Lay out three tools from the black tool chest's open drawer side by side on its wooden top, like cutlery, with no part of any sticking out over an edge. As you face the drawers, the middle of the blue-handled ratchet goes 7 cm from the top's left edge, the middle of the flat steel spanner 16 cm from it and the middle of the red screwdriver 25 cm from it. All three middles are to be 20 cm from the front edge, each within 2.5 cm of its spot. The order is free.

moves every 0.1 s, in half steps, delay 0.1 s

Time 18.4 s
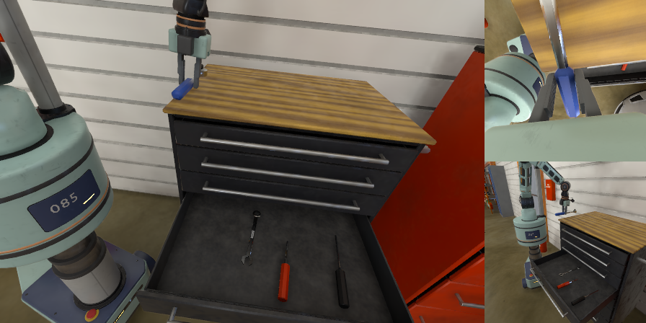C537 R469551394489599500599511489027e417436344

R512506629
R511516627
R509534609
R508548586
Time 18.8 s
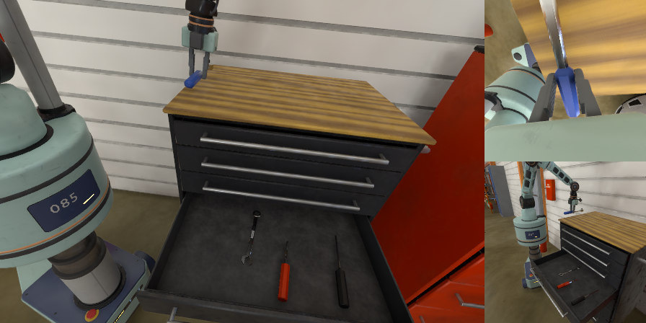C537 R472552417489599500599511489027e429442353

R504550551
R501544522
R499532506
R500524498
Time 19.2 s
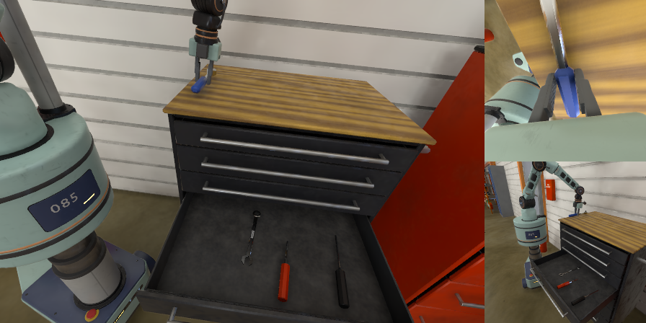C537 R472561428489599501599511489027e438449361

hold
R500504500
hold
hold
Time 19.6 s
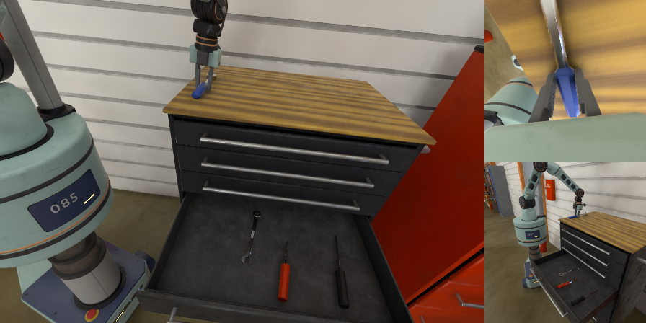C537 R473565428489599501599511489027e439450362

hold
hold
hold
hold
R498494499
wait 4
R500498500500500500512
hold
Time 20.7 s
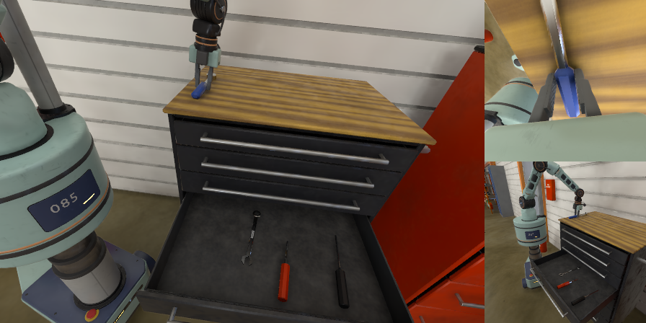C537 R472565428489599501599511489027e439450362

hold
hold
hold
hold
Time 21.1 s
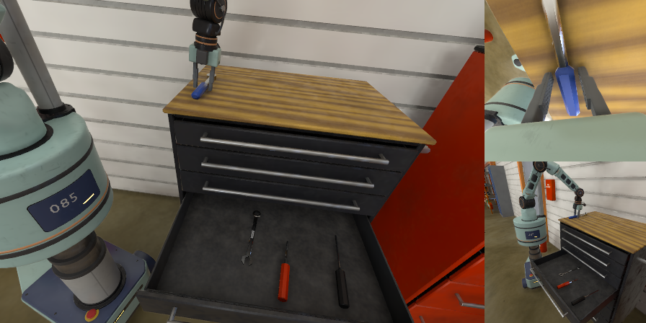C537 R472564428490599501599511489038e439450362

hold
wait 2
R500486500
R501470496500500500494
R509448479
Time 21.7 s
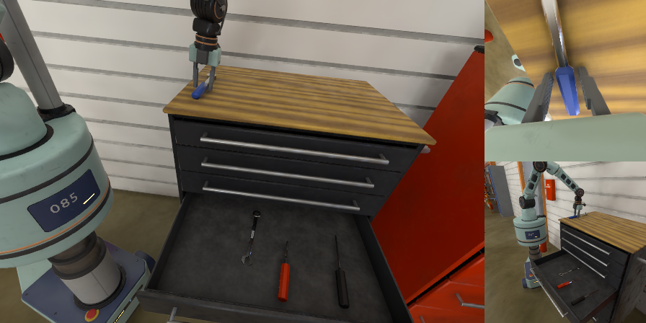C537 R473563428489599501599511489039e439450362

R514438456
R522444421e464470443
R526462393502500500500
R528480376
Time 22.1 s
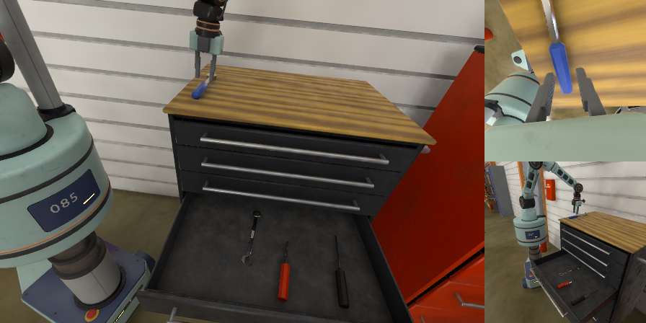C537 R475554420490599501599510490033e434445356

R529490370503502497500
R529496370503502497500
R530500367503502497500
R533508369505502497500
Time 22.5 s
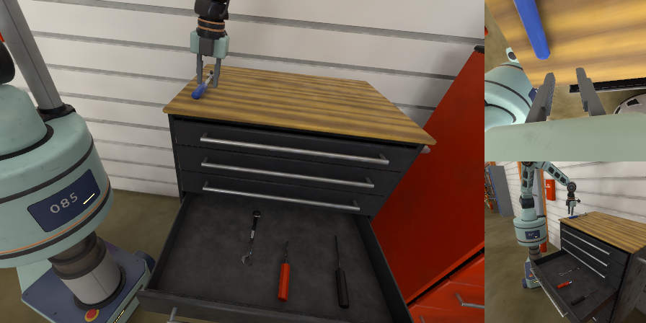C537 R481552397491600504599509489033e427441344

R534518373505504497500
R537534380505504495500
R541550388505504495500
R544570399507502494500
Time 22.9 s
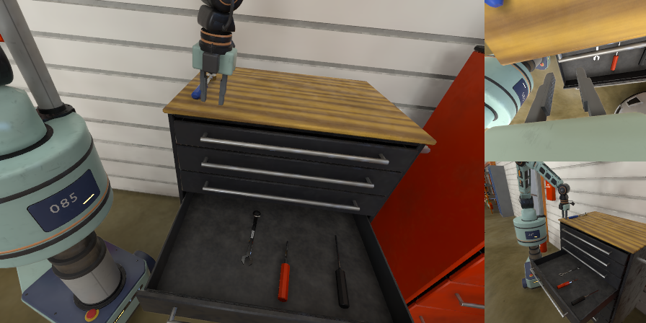C537 R487556375494600507599507487033e424441334

R545586411507502496500
R545600428507504496500
R544610444505504495500
R544618461505504495500
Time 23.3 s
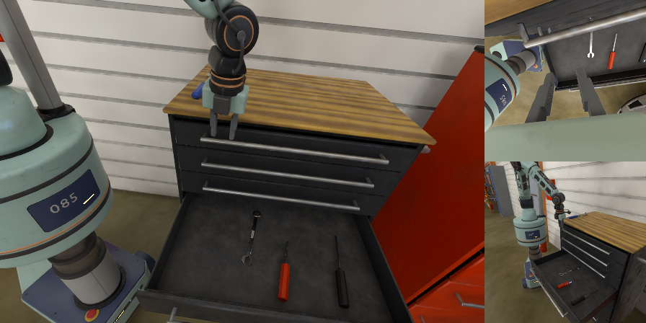C537 R495571360496599512599506486033e432448323

R543622471505502495500
R541626482505504495500
R541626490505504495500
R539626493507504494500
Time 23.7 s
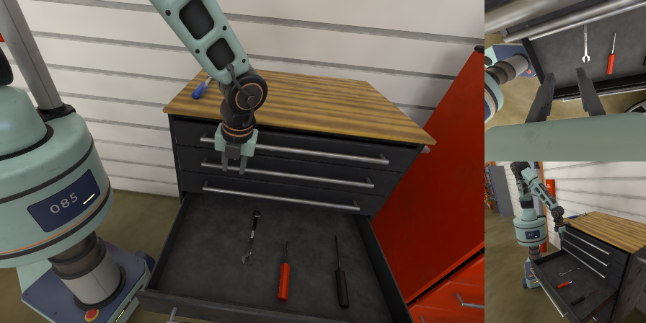C537 R503593355499599515599504484033e444462318

R540628495507504494500
R539628493505504495500
R540628495505502495500
R540626495503502495500
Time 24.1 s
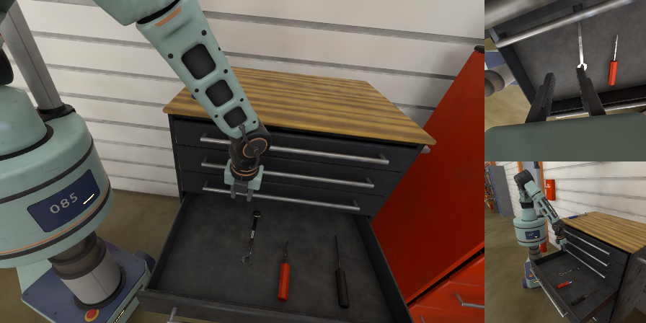C537 R510615354502598519598502482033e456479315

R539628491503502495500
R537624491
R535620494
R531602493
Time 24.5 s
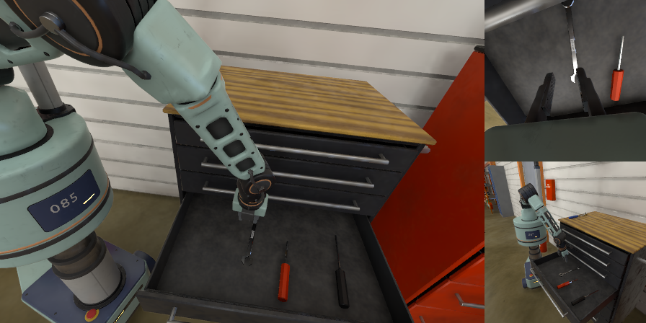C537 R517637353503598521598501481033e465499315

R523580494
R516548496
R508524498
R504508499
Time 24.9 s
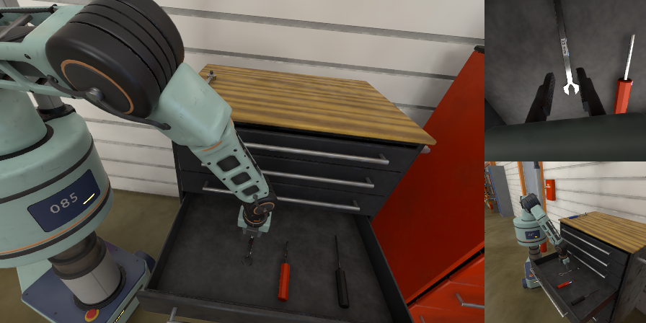C537 R521651352504598520598500481033e469514315

R500502500
hold
hold
hold
R501508512500500500491
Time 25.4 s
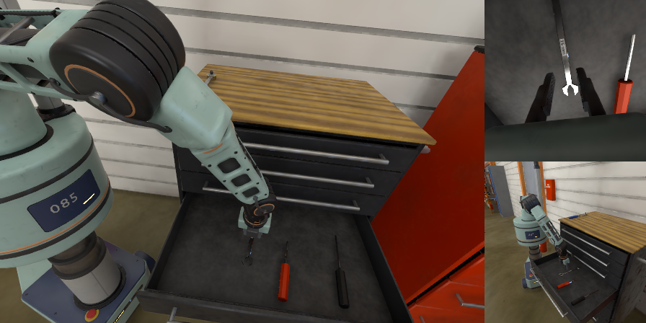C537 R521652352504598520598500481033e469516316

R504518526500502500500
R508538541
R509554545
R507560537500502500500
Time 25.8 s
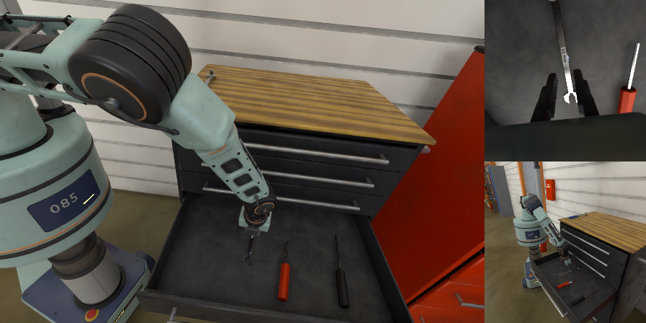C537 R522656357504598520598500480024e470518319

R504554524
R503540512
R501528506
R501516504
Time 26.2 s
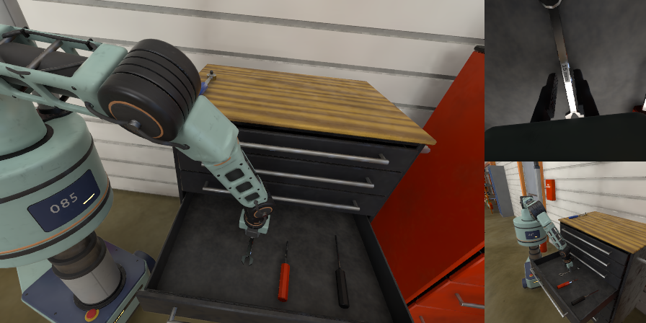C537 R522665361504598520598500479024e472527324

hold
hold
R500500500500500500476
hold
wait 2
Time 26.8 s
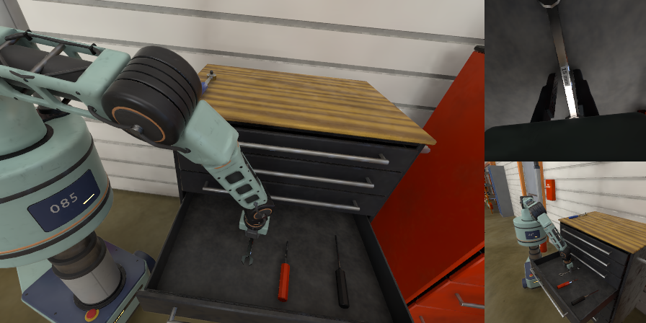C537 R522666361504598520598500479023e473529324

hold
hold
R500496498
R498488492
